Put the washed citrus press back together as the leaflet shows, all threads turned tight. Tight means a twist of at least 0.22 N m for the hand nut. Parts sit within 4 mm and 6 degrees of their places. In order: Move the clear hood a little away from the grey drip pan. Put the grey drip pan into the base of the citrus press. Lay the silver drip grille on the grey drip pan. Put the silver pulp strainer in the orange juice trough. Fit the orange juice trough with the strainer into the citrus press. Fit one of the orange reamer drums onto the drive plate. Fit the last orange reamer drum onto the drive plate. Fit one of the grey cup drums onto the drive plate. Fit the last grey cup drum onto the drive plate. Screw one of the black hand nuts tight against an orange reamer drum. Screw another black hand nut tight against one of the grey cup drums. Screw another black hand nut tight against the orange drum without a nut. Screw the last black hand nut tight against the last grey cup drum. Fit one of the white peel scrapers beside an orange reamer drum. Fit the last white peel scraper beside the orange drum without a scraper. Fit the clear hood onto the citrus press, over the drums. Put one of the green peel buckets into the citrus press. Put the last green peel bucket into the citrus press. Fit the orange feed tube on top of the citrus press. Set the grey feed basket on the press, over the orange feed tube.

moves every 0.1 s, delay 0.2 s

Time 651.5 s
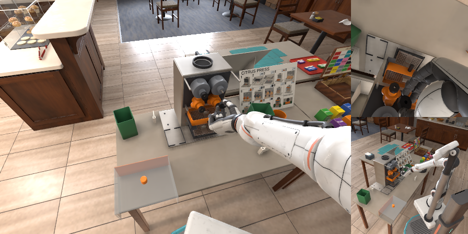C548 R557630389483503598489599495024t522543676i534590678m509585677r485561579l469559572e548532247

R505495512503496494500
R502498504
R500498499
hold
R500499500
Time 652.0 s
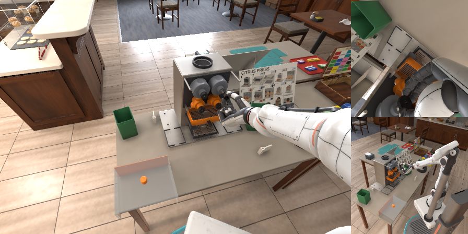C548 R559628394473500596500600500024t522543676i534590678m509585677r485561579l469559572e550532251

R498500502501500500500
R497500504
R496500506
R496500506500499500500
R496501505
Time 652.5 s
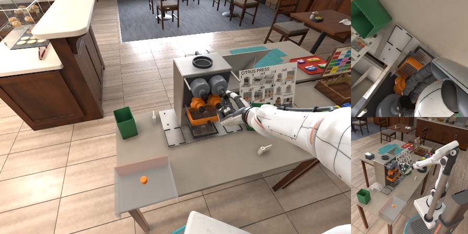C548 R558628396474500596500600500024t522543676i534590678m509585677r485561579l469559572e550532253

R498500505
R499499505
R499499505i497482494m500489496
hold
hold
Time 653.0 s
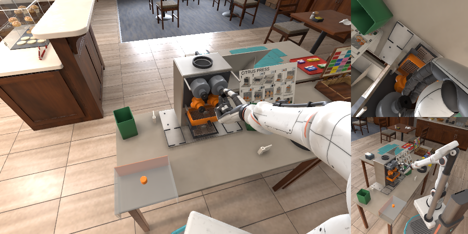C548 R557628399473500596500600500024t522543676i534590678m509585677r485561579l469559572e551532256

hold
R499499502
R499499505500500502500
R499498504497500512500
R500498500494500522500
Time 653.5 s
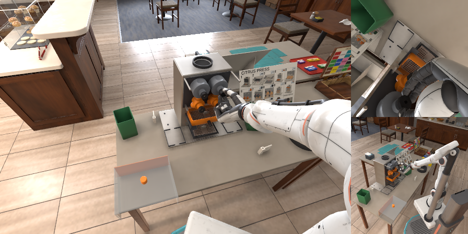C548 R556628400473500596500600500024t522543676i534590678m509585678r485561579l469559572e551532257

R500498500493499526500
R501498500493499528500
R501498500492499535500
R500498499490499541500
R501498499489499545500
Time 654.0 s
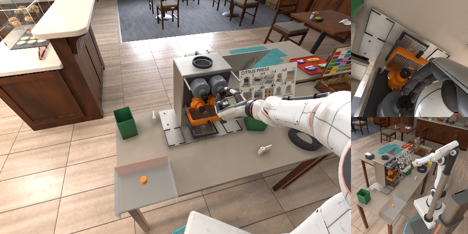C548 R556628401474501596457589488024t522542676i534590678m510585678r485561579l469559572e556534265

R501499500488499548500
R501499500488499550500
R501499499489499552500
R501500499489499553500
R501500499490499550500
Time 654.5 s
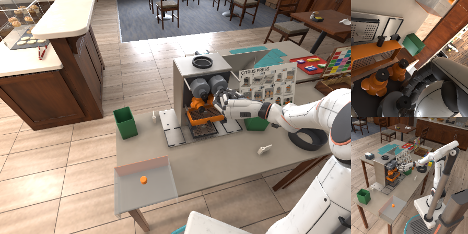C548 R556627401474502596404508474024t522542676i534589678m510585677r485561579l469559572e570544284

R501500499490499547500
R500500499491500543500
R500501499492500541500
R499501499492500539500
R499500499492500537500
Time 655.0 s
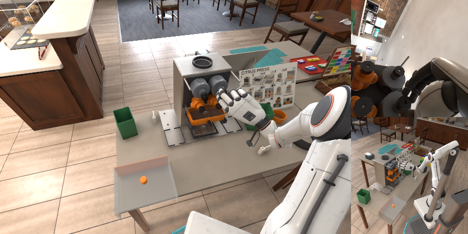C548 R557627401473502596428433481024t521542676i534589678m510584677r485561579l469559572e577557300

R499500499492500537500t505530490m499490496
R499500499492500537500
R499500499491500537500
R499500499491500537500
R498500499490501540500
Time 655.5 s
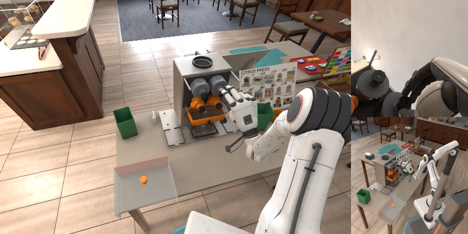C548 R558628401472501596489401497024t521542676i534589678m509585678r485561579l469559572e571563309

R498499500488501545500
R498499499488500547500
R498499499488500544500
R498499499488500541500t508530490
R498498499489500539500
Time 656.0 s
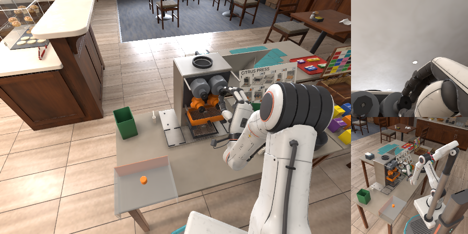C548 R558629402472499596563424518024t520542676i534588677m509585678r485561579l469559572e554557307

R498498499489500538500
R497498499488500537500
R497497499488500537500
R497497499488499537500
R498497499488499536500
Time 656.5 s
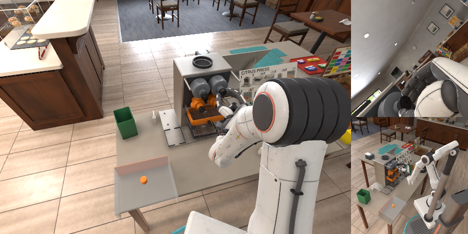C548 R557629402473498596596490527024t521542676i534589678m509585677r485561579l469559572e545543288

R498496499488499536500
R498496499488498536500
R499496499489498535500
R499497499492499522500
R500497499496499508500
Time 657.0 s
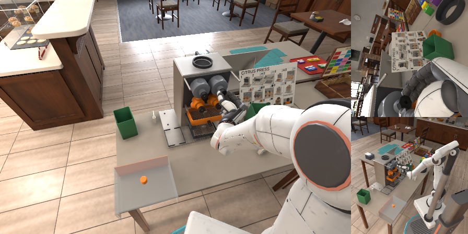C548 R557629401473498596577560523024t521543676i534590678m509585678r485561579l469559572e548534265

Ri496481493
hold
Rt506524493i497484495m499490496
Rt502510497i499493498m500496498
Rt500499500i501500500m500501500
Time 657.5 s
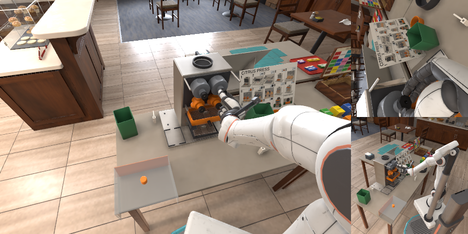C548 R557629401473500596568571519024t522543676i533590678m509585678r485561579l469559572e548533262

R500498500501500499500t500499500i501501500
R500498500501500498500t500498500i500501500m500502500
R500498500502500495500t500498500i500501500m500502500
R500499499503500491500t500496500i500503500m500504500r500500501l500500501
R501499499506500481500i500505500m500509500r500499502l500500504
R501498500509500470500i499505500m500510500r500497509l500499505
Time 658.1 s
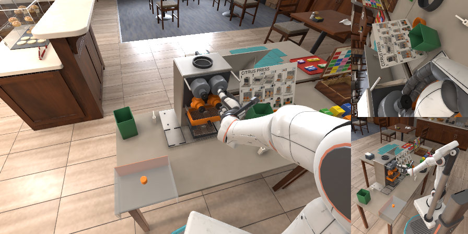C548 R556629401473500596572566520031t521540676i534594678m509590678r485561579l469559572e548533264

R501499500511501464500i499502500r500498505l501497508
R501501499511501464500t500499501i500499500m500501500r500498509l501498505
R500501499511501464500i500498500m500498500r500499507
R501500499512501464500l501500502
R501501499512501464500l501500502
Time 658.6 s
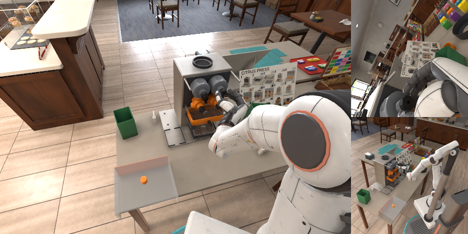C548 R557628402472501596596510528041t521537677i534598678m509599678r486558589l469557581e546540283

R500502499512500463500m500499500r500500501
R501501499513500463500l500499502
R501501499513500462500
R501501499513500461500
R501501499514499457500l501500501
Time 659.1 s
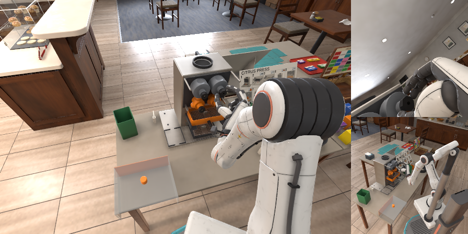C548 R557628402473501596577440522039t521536677i534597678m509597678r486557594l469556583e552554304

R501501499515499452500l501500501
R502501498514499455500
R502500498512499461500
R501499498511499465500
R501499498510499465500
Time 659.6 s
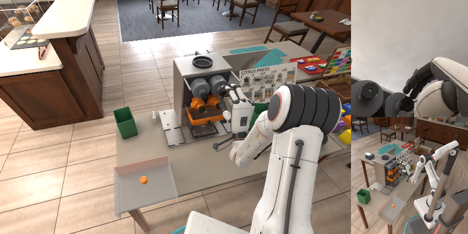C548 R556628402473500596506400502039t521536677i534597678m509597678r486557594l470556585e569563309

R502500498510499465500
R502500498509499465500
R501500498509500464500
R501499498509500462500
R501499498509500460500
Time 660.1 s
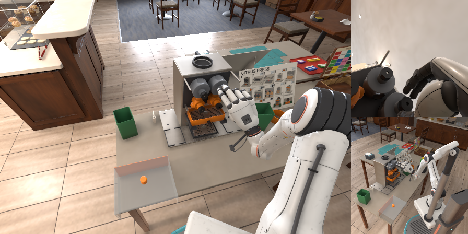C548 R556628402473498596444419483039t521536677i534597678m509597678r486557594l470556585e577560303

R501499498510500457500
R501499498511501453500
R501499498511501450500
R500499498511501448500
R500499498511501447500
